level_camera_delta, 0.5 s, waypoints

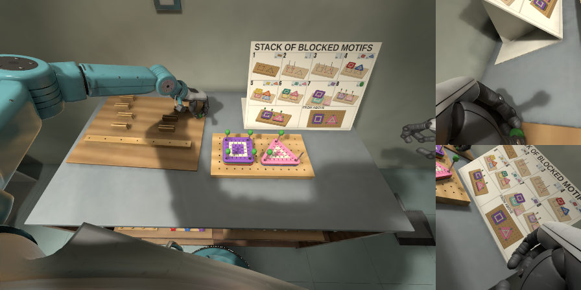R 551 398 272, -7 99 10, -50 -12 86, 9, tips 18 30 107, 18 64 107, 7 43 74. L -74 491 496, 0 100 0, -76 0 -65, 9, tips 16 -35 125, 24 -59 125, 7 -58 126. Base. Head 14 55. Camera 520, 0 82 57, 100 0 0

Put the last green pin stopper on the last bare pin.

R500500500500500500501t500500500i500500500m500500500 L524423484500506500491t500494498i500502499m500503498 B500500500 E500500
